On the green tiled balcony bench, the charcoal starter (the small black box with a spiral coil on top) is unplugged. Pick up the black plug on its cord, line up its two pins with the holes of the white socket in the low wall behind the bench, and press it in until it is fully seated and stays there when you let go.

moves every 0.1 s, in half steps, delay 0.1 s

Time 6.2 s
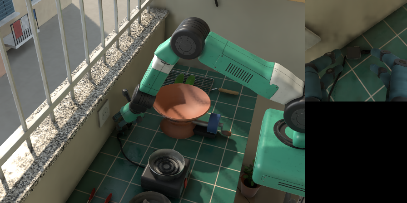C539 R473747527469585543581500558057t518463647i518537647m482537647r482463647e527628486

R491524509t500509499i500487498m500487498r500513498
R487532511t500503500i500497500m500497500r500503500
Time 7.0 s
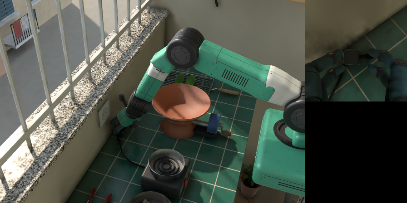C539 R469756530469585543581500558049t518467646i518533646m482533646r482467646e524638488

R496508502r500499501
hold
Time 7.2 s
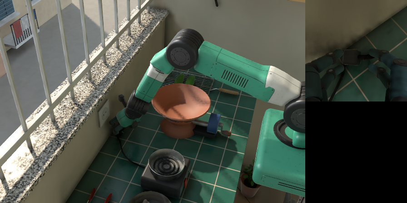C539 R469757530469585543581500558050t518467646i518533646m482533646r482466646e524639489

hold
Rr500501500
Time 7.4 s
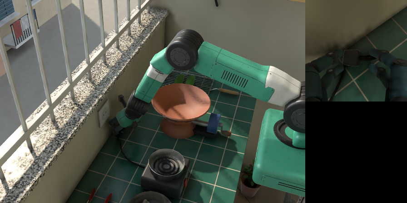C539 R469758531469585543581500558050t518467646i518533647m482533647r482465647e524640489

Rt500505500i500494500m500494500r500506500
Rt500511500i500488500m500488500r500512499
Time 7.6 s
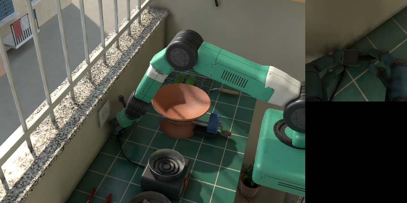C539 R469758531469585543581500558050t518467646i518533647m482533647r482465647e524640489

Rt500511500i500488500m500488500r500513499
Rt500511500i500489500m500489500r500513500
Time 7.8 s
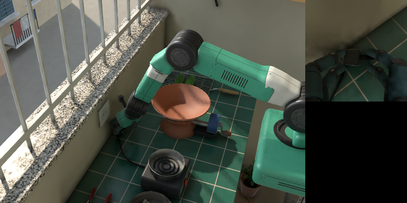C539 R469758531469585543581500558037t518474646i518527647m482527647r482471647e524640489

Rt500507497i500488496m500488496r500513496
Rt500522490i500468484m500467484r500534484
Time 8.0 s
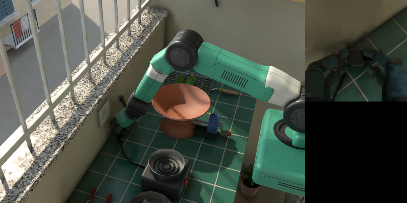C539 R469758531469585543581500558025t518480646i518521647m482523647r482476647e524640489

Rt500531481i500455469m500452468r500550467
Rt500527484r500551466
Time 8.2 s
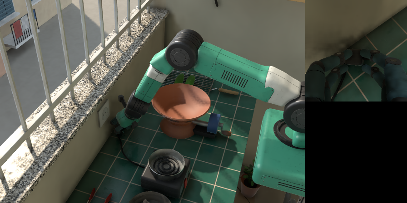C539 R469758531469585543581500558006t518491641i518513643m482517645r482473648e524640489

Rt500510494i500467478m500462475r500554467
Rt500502500i500476485m500470482r500550473
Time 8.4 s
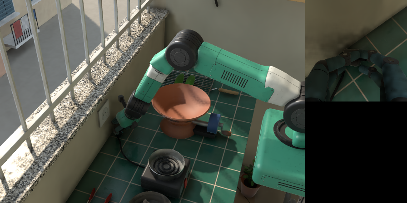C539 R469758531469585543581500558000t518500636i518509641m482513643r482469649e524640489

Rt500496503i500484492m500478489r500542481
Rt500490505i500493497m500487495r500533488
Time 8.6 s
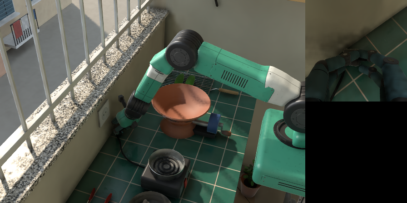C539 R469758531469585543581500558000t518499637i518509642m482513643r482469649e524640489

Rt500485506i500502501m500496499r500522493
Rt500481507i500512504m500506502r500511497
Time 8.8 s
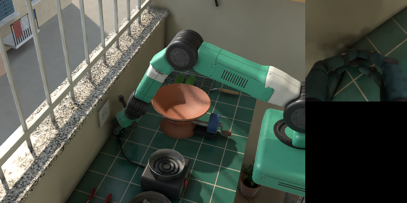C539 R469758531469585543581500558000t518494640i518509642m482513644r482469649e524640489

Rt500494502i500501500m500495498r500521493
Rt500510496i500484493m500479490r500532487
